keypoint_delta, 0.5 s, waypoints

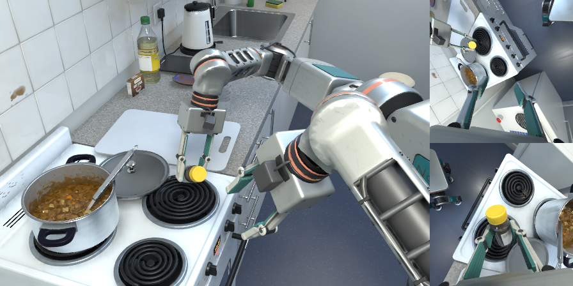R -63 654 805, -20 95 -25, -90 -28 -34, 41. L 47 481 497, -40 84 37, 30 50 -81, 68. Camera 807, 0 57 82, 100 0 0

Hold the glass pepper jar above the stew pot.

R503515357492439376509430404 L454527542470487443516535472
